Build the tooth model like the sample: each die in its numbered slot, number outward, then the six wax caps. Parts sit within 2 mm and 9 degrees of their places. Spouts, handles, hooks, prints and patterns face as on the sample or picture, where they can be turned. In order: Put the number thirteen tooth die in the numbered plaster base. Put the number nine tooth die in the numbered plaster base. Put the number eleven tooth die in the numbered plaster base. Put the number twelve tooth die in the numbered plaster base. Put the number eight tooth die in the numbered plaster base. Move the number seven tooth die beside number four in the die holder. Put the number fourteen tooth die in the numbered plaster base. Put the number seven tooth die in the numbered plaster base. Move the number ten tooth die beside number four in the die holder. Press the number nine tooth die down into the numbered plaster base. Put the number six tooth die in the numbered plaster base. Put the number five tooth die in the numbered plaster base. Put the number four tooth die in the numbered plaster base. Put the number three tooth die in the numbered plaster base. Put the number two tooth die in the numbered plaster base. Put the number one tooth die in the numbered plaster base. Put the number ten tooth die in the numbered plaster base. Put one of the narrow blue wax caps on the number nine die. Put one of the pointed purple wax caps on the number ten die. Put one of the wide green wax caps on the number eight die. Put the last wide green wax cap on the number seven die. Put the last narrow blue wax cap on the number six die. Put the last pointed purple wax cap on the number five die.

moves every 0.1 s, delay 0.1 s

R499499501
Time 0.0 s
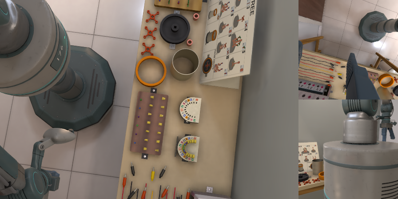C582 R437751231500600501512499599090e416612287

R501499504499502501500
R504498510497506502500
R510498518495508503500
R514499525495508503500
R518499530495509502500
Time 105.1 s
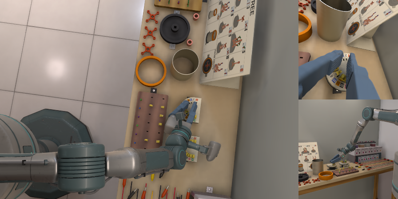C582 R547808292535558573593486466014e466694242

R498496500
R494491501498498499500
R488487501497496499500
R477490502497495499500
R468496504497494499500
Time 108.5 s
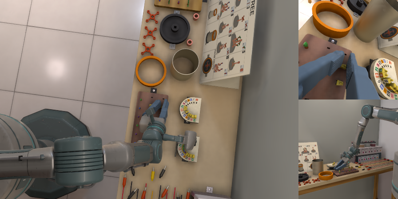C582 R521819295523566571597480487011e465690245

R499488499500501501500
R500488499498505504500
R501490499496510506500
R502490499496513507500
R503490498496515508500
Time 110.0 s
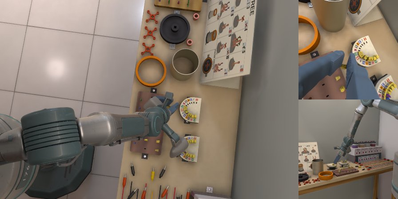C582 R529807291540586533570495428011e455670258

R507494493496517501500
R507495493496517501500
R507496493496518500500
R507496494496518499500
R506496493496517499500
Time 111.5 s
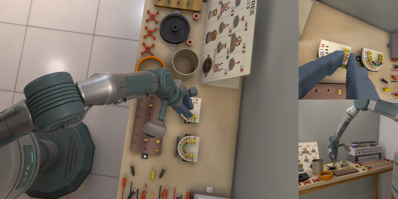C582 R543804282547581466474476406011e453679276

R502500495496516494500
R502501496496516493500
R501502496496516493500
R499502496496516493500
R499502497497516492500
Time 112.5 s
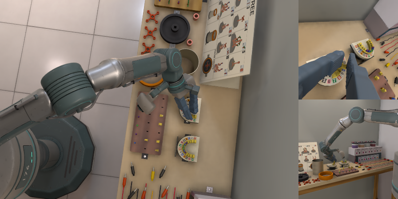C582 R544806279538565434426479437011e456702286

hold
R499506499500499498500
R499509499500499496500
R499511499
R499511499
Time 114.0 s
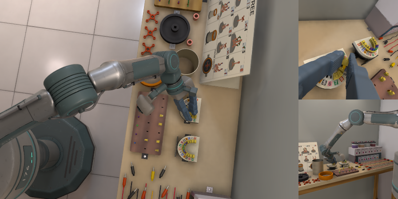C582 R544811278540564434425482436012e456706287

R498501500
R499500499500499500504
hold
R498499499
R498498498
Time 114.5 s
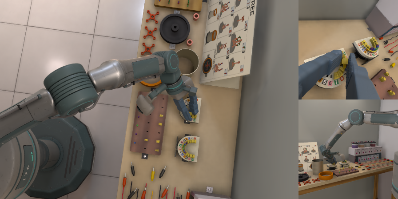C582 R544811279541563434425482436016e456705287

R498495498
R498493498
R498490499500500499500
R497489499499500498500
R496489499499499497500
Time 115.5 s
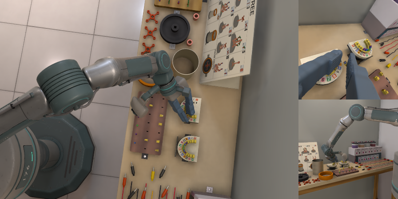C582 R541806277546560434425485435016e454698287

R499505499
R499505499
R499505500
R499506500
R499507500
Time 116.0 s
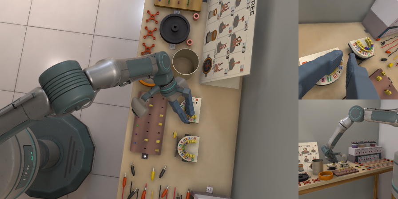C582 R541809277546560434425486435014e455700287

hold
hold
R498505499
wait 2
R498501499
R497498498
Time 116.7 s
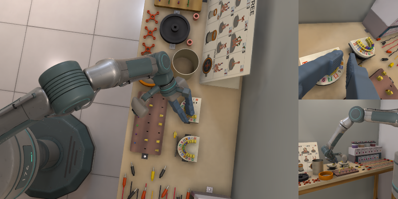C582 R541809277546560434425486435014e455701287

R498495498
R498493499500499501500
R499491499499494501500
R500491499498488502500
R500492499497485504500
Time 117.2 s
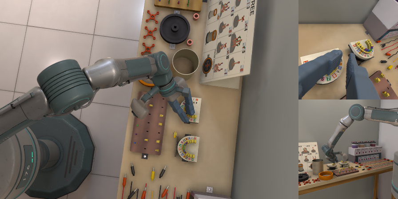C582 R541807277549560436430484431016e454697287

R501492499497483504512
R501494498498483505500
R500494498499483505500
R500494498499483505500
R499495497499483506500
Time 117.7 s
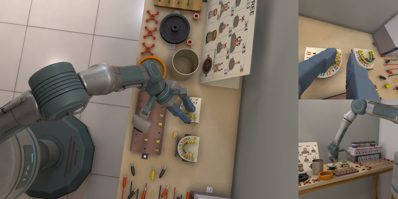C582 R542804277562562452457476413028e453687283

R498497497499483506500
R498497497500483506500
R498497496500483507500
R498498496500483507500
R497499496500484507500
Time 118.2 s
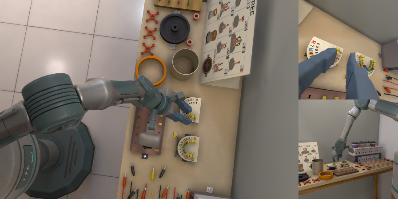C582 R542803275566569470486471405028e453677275

R497499496500484507500
R497499495500484507500
R496501495500483507500
R496501495500483507500
R495501495499484507500
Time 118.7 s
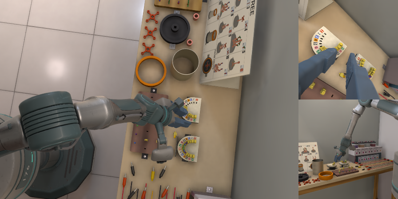C582 R540804273562578492524471407028e454671265

R495502495498484507500
R495503496498483507500
R496503495497484507500
R495503495496484507500
R495503495496484507500
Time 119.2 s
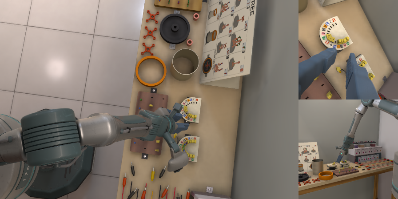C582 R539806271551586505554472421028e455670257

R494504496496484506500
R495505496495484506500
R495506496494485507500
R495507496493485507500
R494507496493485506500
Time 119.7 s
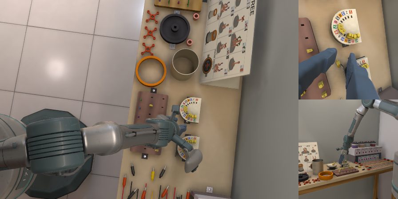C582 R537809269537592510579474444028e457671253

R495506497492485506500
R496506497492485506500
R496508497491486506500
R495509498491486505500
R496507499491487504500
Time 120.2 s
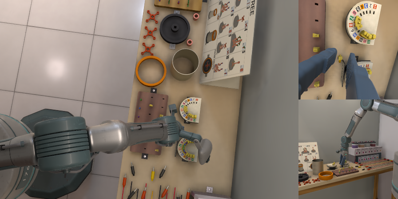C582 R535814268525597503593477472028e459676254

R497506499492489504500
R498503499495494503500
R498500499499498501500
hold
hold
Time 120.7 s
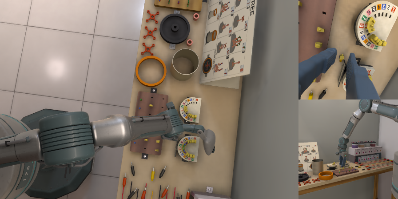C582 R534817268520598498597480487028e460680257

hold
hold
R498502499500500503480
R496506498501500507500
R494509498502500511500
R493509498502500513500
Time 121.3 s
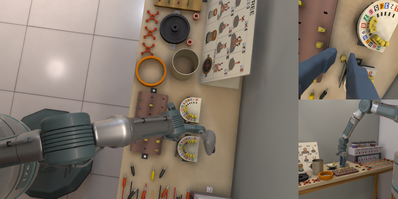C582 R533818268515599498598485487023e461682256

R492509498502500513500
R493508499502500511500
R495506499501500506500
R498504498500500502500
R498502498
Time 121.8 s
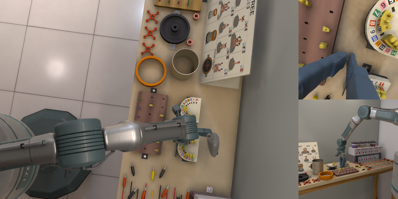C582 R530823267494600501599506487005e465693254

R499501499
R497501499
R496501499
R494501498
R492501497
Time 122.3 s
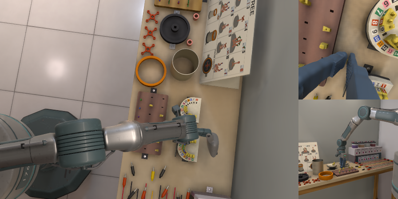C582 R530824267494600501599506487005e465693254

R492501495
R492502493
R493502490
R494502487
R495502484
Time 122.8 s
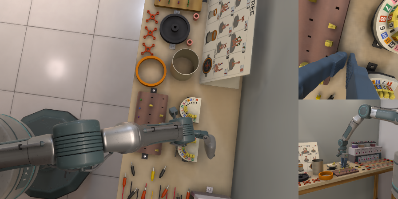C582 R528824265495600501599505487005e465691253

R496502483
R496502483
R495502482
R495502481
R495502481
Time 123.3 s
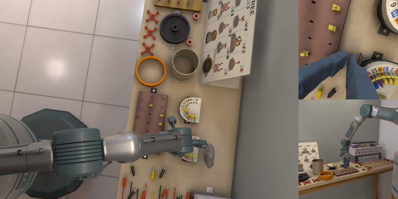C582 R526824257494600501599506487005e465689249

R496502482
R496500483
R496498483500500500500
R496498483
R498498484
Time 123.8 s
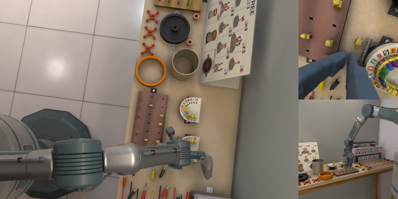C582 R525825248494600501599506487005e465688243

R499498484
R500498484
R502498485
R505499488
R508499491
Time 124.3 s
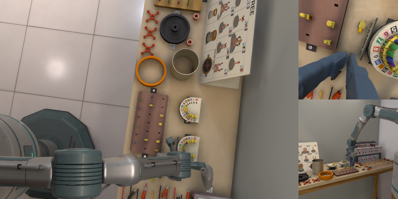C582 R525824239494600501599506487005e465688238

R508499495
R508498497
R506498498
R504499499
hold
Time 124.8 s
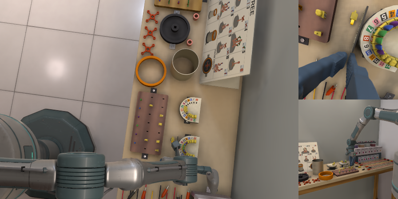C582 R530824237494600501599506487005e466692236

hold
hold
R499498499
hold
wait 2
R498496499
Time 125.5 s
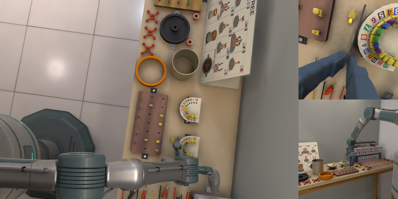C582 R531824236494600501599506487005e466692236

R499494499500500500521
R502493498
R504494497
R506495496
R507497496
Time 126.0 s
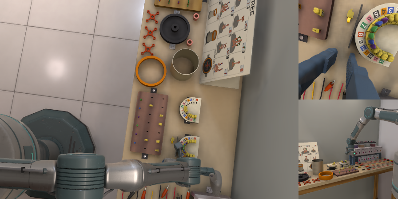C582 R532822236494600501599506487026e466692236

R505498497
hold
R500498499
hold
hold
hold
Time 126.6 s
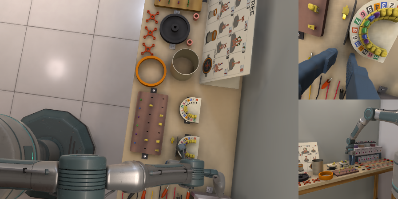C582 R534822235494600501599506487026e466694235

hold
hold
R498499501
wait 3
R498491501500494500494
R497483503500488500500
R497479505499485500500
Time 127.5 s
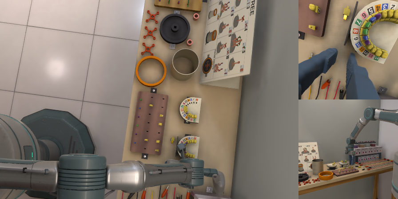C582 R534821235494600501599506490026e466693235

R496480507499483500500
R496481509500482501500
R495483511500482501500
R495486513500482501500
R495487514500482501500
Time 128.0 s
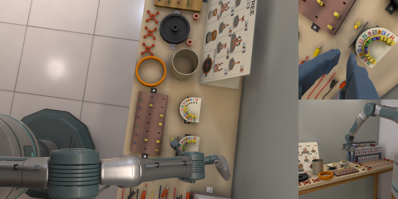C582 R533811239493600498597507522020e464684239

R495489515499482501500
R494492516499482500500
R495495517500482500500
R495496517500483501500
R495499517500483501500
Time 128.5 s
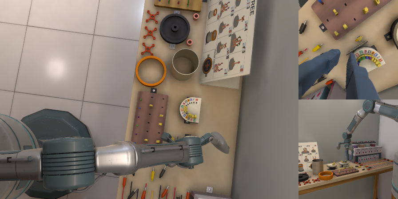C582 R530807248494600495584508554020e462680245

R495501517500482500500
R495503516500482500500
R495505515500482501500
R495508514500482501500
R496510512500483500500
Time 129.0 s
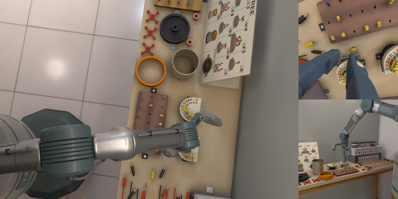C582 R528808257495600493561509579020e461680251

R496512511500483500500
R495513509500482500500
R496516506500482500500
R497517504500483501500
R498517502500485501500
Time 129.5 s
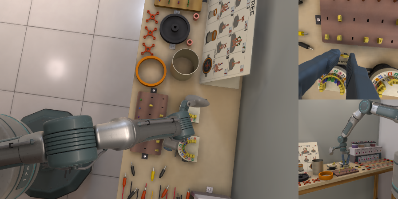C582 R526816262497600491531510594020e462684255

R498514501500487500500
R498508500
R498501499500498499500
hold
R499498499500500500500
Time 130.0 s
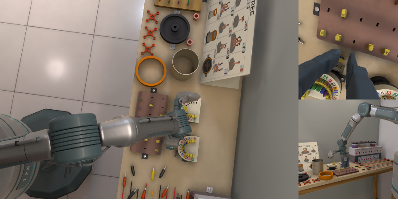C582 R526822263498599490513510599020e463688257

hold
hold
R499502498
R499505498
R499506498
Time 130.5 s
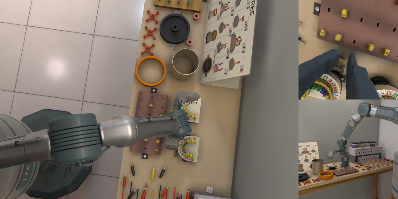C582 R526823263498599490513510599020e463688257

R499505499
R499503500
hold
R498499498
R498499496
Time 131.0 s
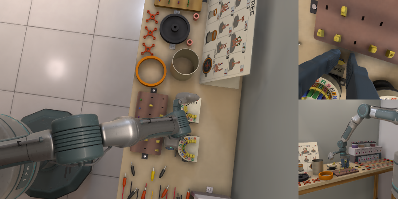C582 R526826263498599490513510599020e464691257

R499499495
R501499494
R502499494
R501499494
R499499493
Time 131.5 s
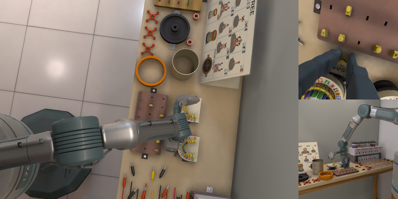C582 R527826261498599490513510599020e464691255

R498499491
R498499489
R497499489
R497499488
R497499488
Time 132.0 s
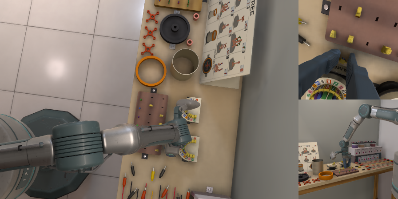C582 R526826257498599490513510599020e464690253

R497499488
R497499488
R497499487
R498499488
R498499489
